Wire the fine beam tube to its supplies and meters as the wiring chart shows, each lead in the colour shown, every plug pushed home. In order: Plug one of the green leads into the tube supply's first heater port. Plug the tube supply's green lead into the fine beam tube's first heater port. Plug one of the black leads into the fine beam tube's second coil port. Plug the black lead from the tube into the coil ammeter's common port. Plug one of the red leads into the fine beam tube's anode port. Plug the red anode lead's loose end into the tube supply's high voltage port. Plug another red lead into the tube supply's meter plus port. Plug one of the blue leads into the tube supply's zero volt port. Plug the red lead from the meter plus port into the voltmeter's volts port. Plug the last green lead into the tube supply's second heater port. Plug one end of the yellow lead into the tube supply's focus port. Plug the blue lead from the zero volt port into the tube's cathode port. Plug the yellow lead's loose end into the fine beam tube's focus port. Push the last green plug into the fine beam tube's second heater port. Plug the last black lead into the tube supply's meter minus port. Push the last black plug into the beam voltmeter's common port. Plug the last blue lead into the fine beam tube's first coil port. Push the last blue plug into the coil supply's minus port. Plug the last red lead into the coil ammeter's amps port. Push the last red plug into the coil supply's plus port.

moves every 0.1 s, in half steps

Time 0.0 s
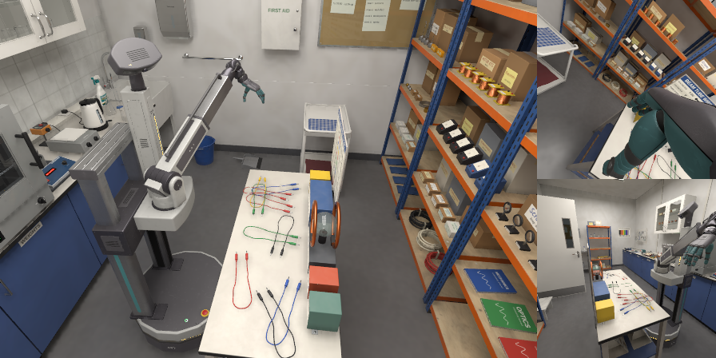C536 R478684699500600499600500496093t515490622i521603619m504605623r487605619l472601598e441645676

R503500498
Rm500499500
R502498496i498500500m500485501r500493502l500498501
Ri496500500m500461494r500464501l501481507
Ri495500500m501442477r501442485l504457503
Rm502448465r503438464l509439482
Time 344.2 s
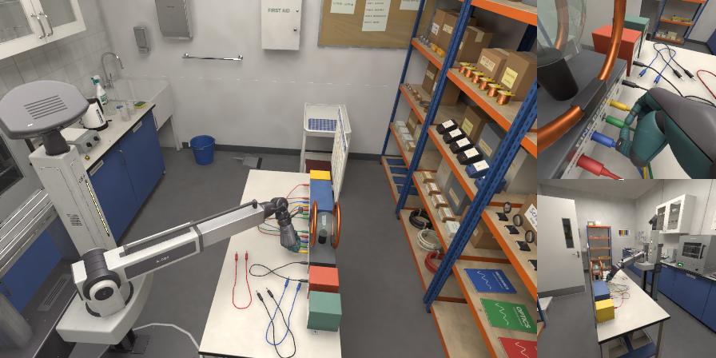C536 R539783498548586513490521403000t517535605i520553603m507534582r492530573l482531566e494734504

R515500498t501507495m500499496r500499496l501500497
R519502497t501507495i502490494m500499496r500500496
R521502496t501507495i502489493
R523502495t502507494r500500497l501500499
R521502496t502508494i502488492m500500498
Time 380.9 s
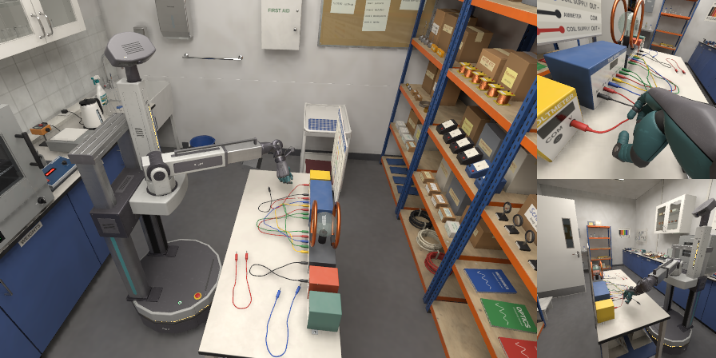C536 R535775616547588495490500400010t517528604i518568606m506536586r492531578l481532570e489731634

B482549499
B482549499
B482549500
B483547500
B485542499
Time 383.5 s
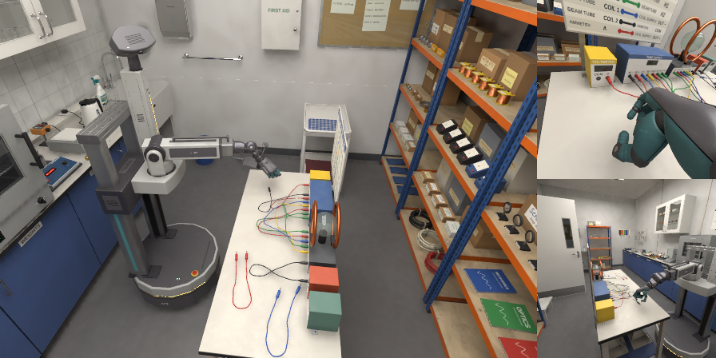C536 R511773627530592527567500426009t517528604i518568606m506536586r492531578l481532570e451728630

R477494424497442502500
R477494424495442503500
R477494424495442503500
R478494429497442502500
R480496436496448500500
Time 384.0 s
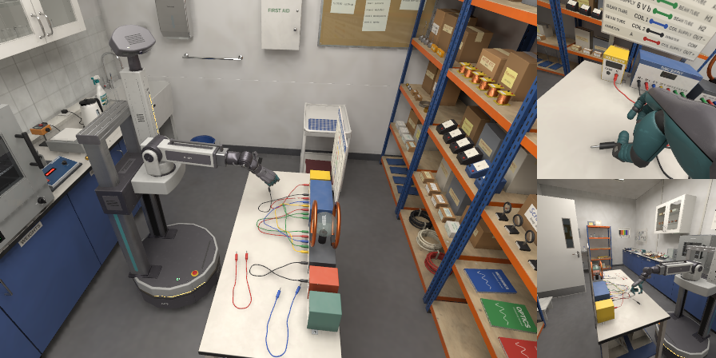C536 R504771608510593535596500472009t517528604i518568606m506536586r492531578l481532570e447725600

R484498446496456500500
R487500461498468501500
R494500476498480501500
R497500488498490501500
hold
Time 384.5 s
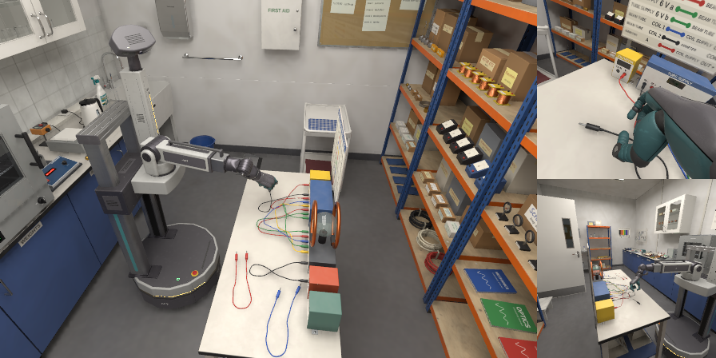C536 R500771599501594534600500498009t517528604i518568606m506536586r492531578l481532570e449725586

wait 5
R501502502
hold
hold
R502500499
hold
R503502501t500501500i500498500
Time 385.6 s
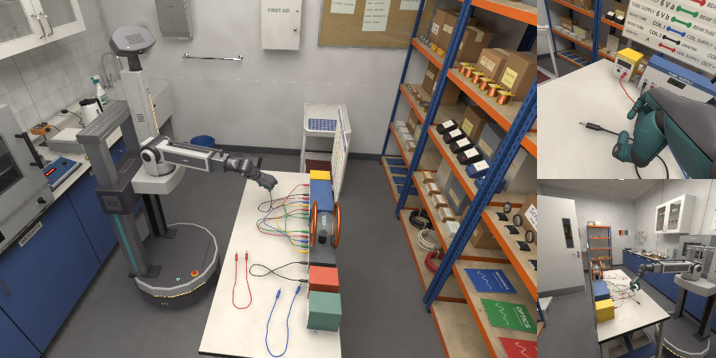C536 R500771599501594534600500498009t517528604i518568606m506536586r492531578l481532570e449725586

R503516512504496502500i500498499
R506532527508490502500t501505498i501494497m500499498r500500498l501500499
R508544538511486502500t500502500i500498500m500500501r499500500l501500501
R509552544512484504500t500503499i500496499m500500499r500500499l501500500
R510554546512484504500t500498501i500501501m500501501r500500501l500500501
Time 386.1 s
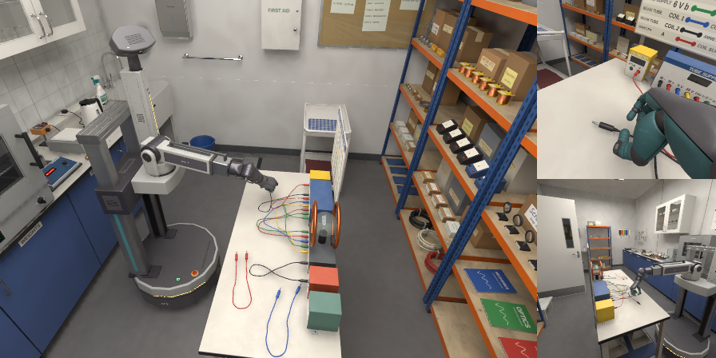C536 R501779606496592540600502507004t518531603i518564604m506536586r491531577l482532570e453733588

R509554544512486504500t500499500
R507548529509490503500
R504540514
R502532503
R500526500500500500500
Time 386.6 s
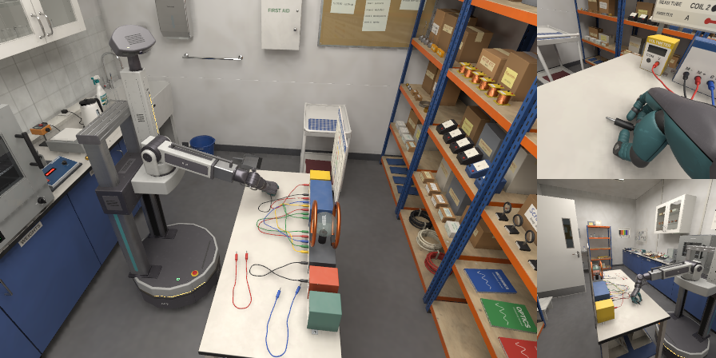C536 R503792614489588546599503516006t518530604i518564605m506536586r492531578l481532571e458744590

R499520498
Rt499503501i499498502
Rt499504502
Ri500498502
Rt499504502i500498502
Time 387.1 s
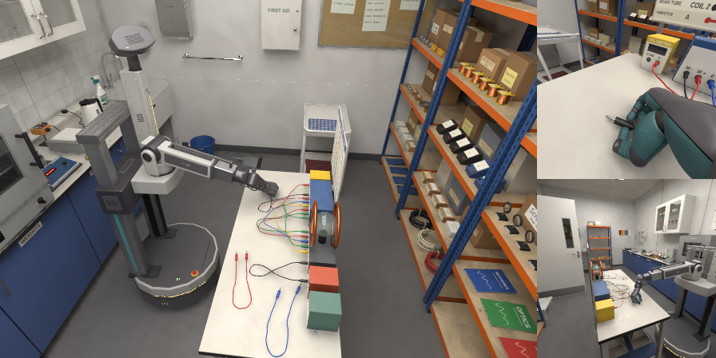C536 R503792614490588546599503516000t519533603i519560602m506537586r492531578l481532571e458745590

Ri500498502
Rt498503502i500498502
Rt498503500i500498501m500499499r500500499l501500499
Rt498507498i500494498m500498496r500499496l502499497
Rt499511495i502491495l502499496
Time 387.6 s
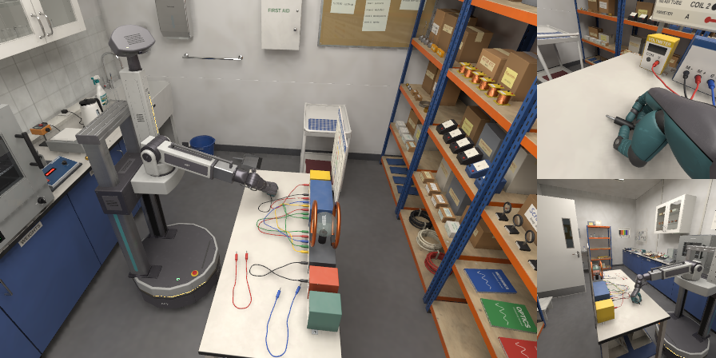C536 R503793614490588546599503516000t520536603i519558602m506536585r492531577l482532570e458745590

Ri502491496m500498496r500499496l502499496
Rm500498496r500499496l502499496
Rt498510496i499490496m501499496r500499496l501499496
Rm501499496r500499496l501499496
Rm501499496r500499496l501500496
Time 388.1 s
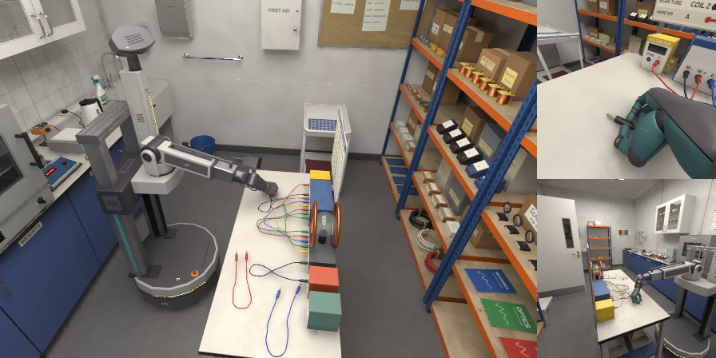C536 R502793614490588546599503516000t521537603i519558602m507533579r492529572l483530563e458745590

Rm500499496r500499496
R501506502i502491496m500499496r500499496l501500498
R501492502m500499496r500499496l500500498
R501474502500512500500
R500458500500532500500t500508495i500492496m500500497r500500496l500501499
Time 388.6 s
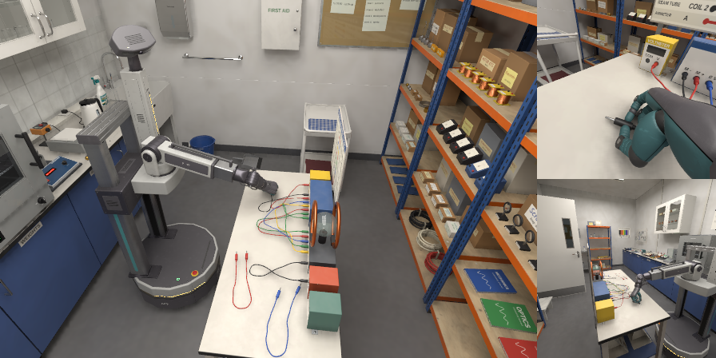C536 R503790614491588546599504513000t518537604i521557603m507532573r492528567l483530558e457742591

R499452498500548500500t500504497i499496498m500500497l500501499
R503452501500556500500t501505496r500500497
R512454504502560499500t501506496i501494497m500501498
R522456508501562497500t501507495i501493496r500501498
R528460510499562498500t501508495
